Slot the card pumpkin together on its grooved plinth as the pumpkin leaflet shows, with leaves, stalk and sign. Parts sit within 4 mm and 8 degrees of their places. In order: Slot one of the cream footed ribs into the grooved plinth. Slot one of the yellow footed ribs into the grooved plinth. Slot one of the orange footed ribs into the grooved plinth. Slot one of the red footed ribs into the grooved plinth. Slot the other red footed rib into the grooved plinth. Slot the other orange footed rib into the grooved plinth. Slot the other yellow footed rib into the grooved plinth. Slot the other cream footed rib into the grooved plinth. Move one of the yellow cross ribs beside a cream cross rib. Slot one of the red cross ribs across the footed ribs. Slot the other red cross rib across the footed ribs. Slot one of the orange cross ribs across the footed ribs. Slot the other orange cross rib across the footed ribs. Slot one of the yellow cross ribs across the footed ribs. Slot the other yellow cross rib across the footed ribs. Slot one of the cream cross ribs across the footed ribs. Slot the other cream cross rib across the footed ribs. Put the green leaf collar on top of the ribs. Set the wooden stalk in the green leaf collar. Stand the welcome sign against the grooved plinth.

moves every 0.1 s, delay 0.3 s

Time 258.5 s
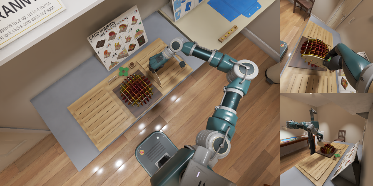C573 R521710349494600495411492455000t515540624i517553626m507544567r490541560l479541554e613650319

R496514497
R500507499500500500500
hold
hold
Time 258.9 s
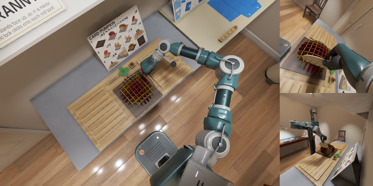C573 R511717347494600494418491443000t515540624i517553626m507544567r490541560l479541554e601651325

hold
hold
R499505498500499500500
R499511499
R499517499
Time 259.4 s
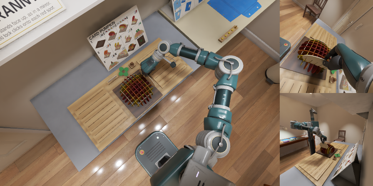C573 R511718347494600494418491443000t515540624i517553626m507544567r490541560l479541554e600652325

R499518499501500500500
R500519497
R500517497501500501500
R500510498
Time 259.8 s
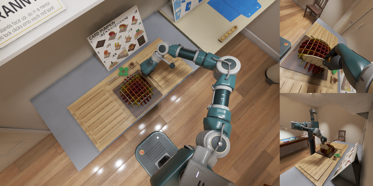C573 R511723347494600494419491443000t515540624i517553626m507544567r490541560l479541554e599654326

R500503499
hold
hold
hold
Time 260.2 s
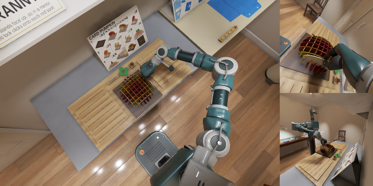C573 R511729347493600495419491442000t515540624i517553626m507544567r490541560l479541554e598657326

R500505498
R501510499e495501502
R502513499500500501500
R501511500499500502500
R502510499497500504500
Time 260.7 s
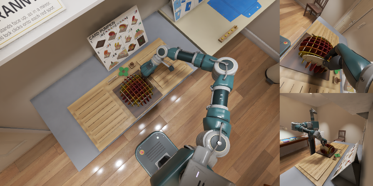C573 R511729347493600495419491442000t515540624i517553626m507544567r490541560l479541554e598657326

R502507499495500507500
R502507499495500508500
R502508499495500508500
R502509499495500507500
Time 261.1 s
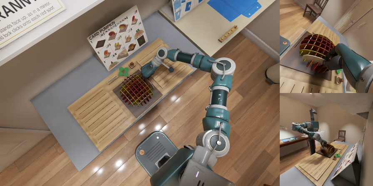C573 R511734347490599492419487442000t515540624i517553626m507544567r490541560l479541554e597659326

R502510499495500507500e498519498
R501510499496500507500e499520497
R501509499497501506500e500516497
R501505499498501504500e499510499
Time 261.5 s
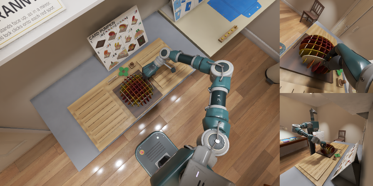C573 R512738347479597485421474444000t515541624i517553626m507544567r490541560l479541554e598664325

R500501499
hold
hold
hold
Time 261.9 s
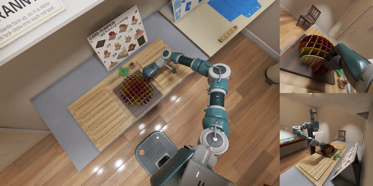C573 R512741347471594480423465446000t515541624i517554626m507544567r490541560l479541554e598670324

Rt501502500i500497499
Rt500499500i500499500
Ri500501500
Rt500498500i500502500
Rt500498500i500502500
Rt500497500i500503500
Rt500495500i499505500m500500502r500500502l500500502
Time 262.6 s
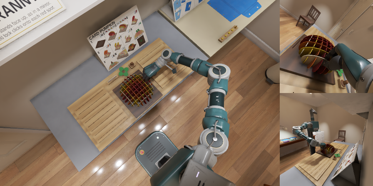C573 R512741348471594480423465446000t515540624i516555626m507544567r490541560l479541554e598670324

Rt500495500m500499504r500499503
Rt500496500m500498504r500498503
Rm500499504r500499503l500500502
hold
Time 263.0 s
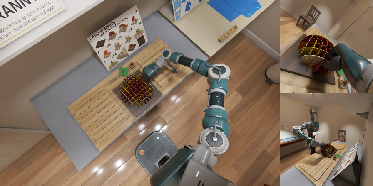C573 R512741347471594480423465446000t515536624i516559626m507544568r490541561l479541555e598670324

Rt500499500
R500494498m499501501r500501502l501498502
R500484498m499501501e505499498
R500474498501499500500m500501501e507497498
R500468498m500501501e507493499
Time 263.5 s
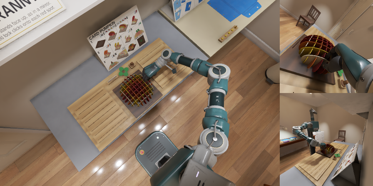C573 R512741347471594480423465446004t515533624i515561626m507542573r490540565l478541558e598670324

R500472499e505492500
R499484499e502494500
R500496498
hold
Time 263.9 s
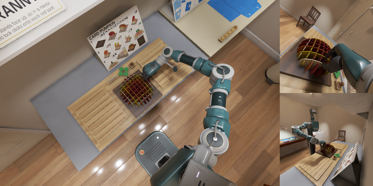C573 R512732347471594481424465445005t515532624i515561626m506543574r491540566l479539559e601668323

R500500498
hold
R499499499500501499500t500498500i499502499
R492498504501503498500t500492500i499508499
